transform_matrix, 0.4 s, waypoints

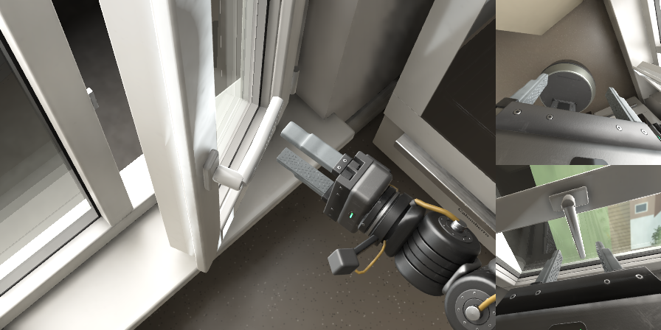R 259 -494 656, 81 -59 0, 0 0 100, 64. L 386 -26 732, 0 0 -100, 0 -100 0, 110. Camera 315 -154 1392, -1 -39 -92, -100 -4 2
right matrix: 0.593 0.003 0.805 0.259 0.805 0.003 -0.593 -0.494 -0.004 1.000 0.000 0.656; gripper: 0.064
left matrix: 1.000 0.000 -0.001 0.386 0.000 -1.000 0.000 -0.026 -0.001 0.000 -1.000 0.732; gripper: 0.110

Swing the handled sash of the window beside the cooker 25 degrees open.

right matrix: 0.601 0.005 0.799 0.222 0.799 0.009 -0.601 -0.466 -0.010 1.000 0.001 0.657
left matrix: 1.000 0.000 -0.001 0.385 0.000 -1.000 0.000 -0.026 -0.001 0.000 -1.000 0.732
